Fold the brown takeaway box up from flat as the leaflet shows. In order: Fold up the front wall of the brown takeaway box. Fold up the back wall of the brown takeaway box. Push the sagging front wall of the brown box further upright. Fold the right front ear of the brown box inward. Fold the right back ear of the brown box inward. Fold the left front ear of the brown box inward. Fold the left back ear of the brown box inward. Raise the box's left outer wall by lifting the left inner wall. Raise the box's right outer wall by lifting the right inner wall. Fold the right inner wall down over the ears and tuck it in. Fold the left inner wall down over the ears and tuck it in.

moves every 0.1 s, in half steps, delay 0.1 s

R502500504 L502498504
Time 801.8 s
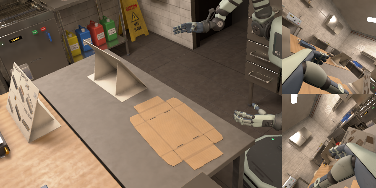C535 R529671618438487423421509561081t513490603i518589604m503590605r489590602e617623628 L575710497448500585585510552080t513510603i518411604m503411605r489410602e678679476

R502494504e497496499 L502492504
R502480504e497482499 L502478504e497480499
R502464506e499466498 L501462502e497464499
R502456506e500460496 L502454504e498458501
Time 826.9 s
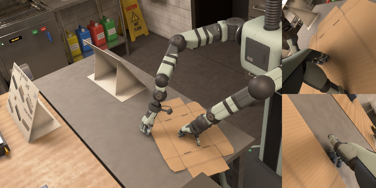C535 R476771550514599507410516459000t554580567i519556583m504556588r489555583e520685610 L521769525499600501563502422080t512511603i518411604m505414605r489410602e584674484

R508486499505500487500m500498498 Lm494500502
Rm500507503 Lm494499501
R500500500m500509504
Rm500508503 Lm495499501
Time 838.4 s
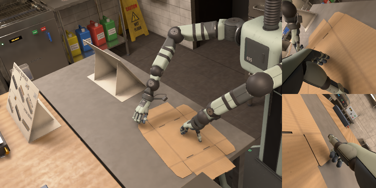C535 R465771568490599489435485426000t554580567i519557582m504559587r489555583e521686639 L524768530500600498563498422080t513509604i518413605m502414606r490412602e584672485

R505490446500514500500 L504518500m501499500
R506484428499518503500 L506520499m501499500
R506484423499518503500 Lm501497500
R506486423499516503500e496506436
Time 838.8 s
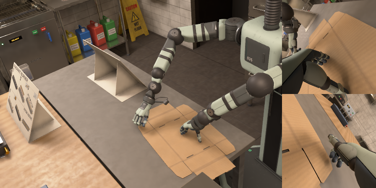C535 R466769559488599489429484431000t554580567i519557582m504559587r489555583e520686632 L524769530499600498563499422080t513509604i518413605m503414605r490412602e584672485

R505488426500516500500e499512433
R510496417500518500500
R519506407499520503500 Lm501497502
R522520419499516503500
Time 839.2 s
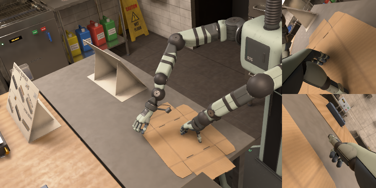C535 R467767542487599490421484441000t554580567i519557582m504559587r489555583e520687617 L524769529499600499563500422080t513509604i518413605m503413604r490412602e584673485

R518536446500510500500
R509542476500506500500
R504538494
R502524504
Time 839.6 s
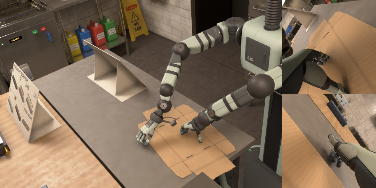C535 R471773529485599491416483448000t554580567i519557582m504559587r489555583e523693603 L524769529498600499563500422080t513509604i518413605m504412605r490412602e584673485

R502514506
hold
Lm501497502
hold
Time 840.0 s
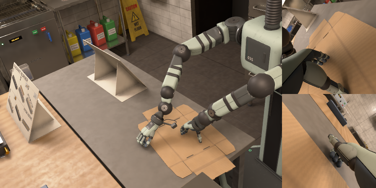C535 R470775529484598490416481449000t554580567i519557582m504559585r489555583e524695602 L524769529498600499563500422080t513509604i518413605m503413605r490412602e584673485

R510510509m500500503
R521510513503498497500
R529510516m500499503
R529512518 Lm501496501
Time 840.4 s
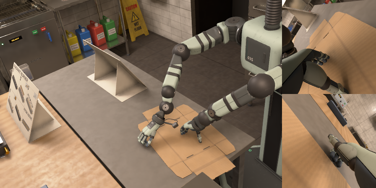C535 R473775530484598491416482448000t554580567i519557582m504560586r489555583e523694604 L524769529498600499563501422080t513509604i518413605m504413606r490412602e584673485

R522510515505498491500 Lm501496500
R516510513510498483500m500496501e500504496
R513510510513498479500m500493500
R510510509513500479500m500491500
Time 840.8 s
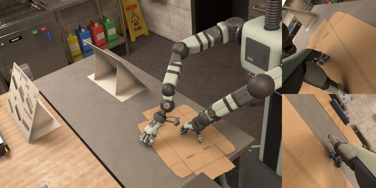C535 R475774531490599494416488448000t554580567i519557582m504565589r489555583e522693605 L524769529498600499563501422080t513509604i518413605m504413605r490412602e584673485

R510512509511500484500m500490499 Lm500496501
Rm500489498
Rm500489498 Lm499497501
Rm500488497
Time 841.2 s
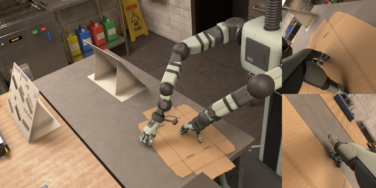C535 R475774532497600499415496448000t554580567i519557582m504563589r489555583e523692602 L524769529498600499563500422080t513509604i518413605m505411605r490412602e584673485

R510514509m500489497 Lm498499501
R510512509502498495500m500488497 L504518500
R510510509504498494500m501489497 L504522498m497501501
R510506509505500491500m501489496 L506526498
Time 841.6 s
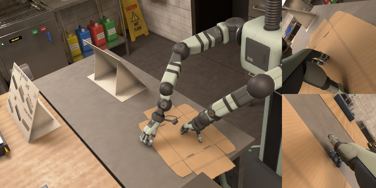C535 R476773532497600499415497447000t554580567i519557582m503561589r489555583e523692602 L524769530498600499562501422080t513509604i518413605m505410605r490412602e584673485

R509502507505500491500m501488495 L506524498m497501502
R511498504507498491500m500488494 Lt499499500m496502502
R511492504506498489500m500488493
R511486504507498486500 Li500499500m496502503
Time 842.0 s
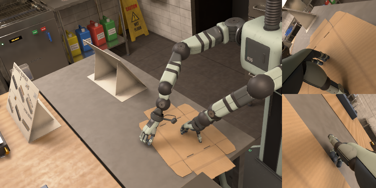C535 R476773532502600502415503447000t554580567i519557582m504561590r489555583e523691600 L524769530498600500562501422080t513510603i518413605m505411604r490412602e584673485

R511484506509498485500m501488492
R512488503510498487500m501488492 Lt500498501m495502503
R512496502505500491500m501488492 Lt500497501m495502503
Rm500488492
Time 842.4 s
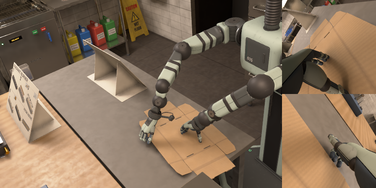C535 R476769533511599508416513448000t554580567i519557582m505560587r489555583e525688596 L524769530498600500562502421080t513510603i518412605m505412605r490412602e584673485

R513502501 Lm494502502
hold
Lt500497501m494502502
hold
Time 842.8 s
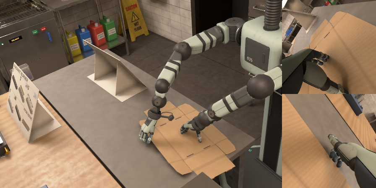C535 R476769533511599507415513448000t554580567i519557582m505559586r489555583e525688596 L524769530498600501561502421080t513509604i518412605m505412605r490412602e584673485

R513494505505498491500 Lm494503502
R514482512510500483500m500489495 Lm493503502
R513466516509504485500m500499501
R522462516506502489500m500507505
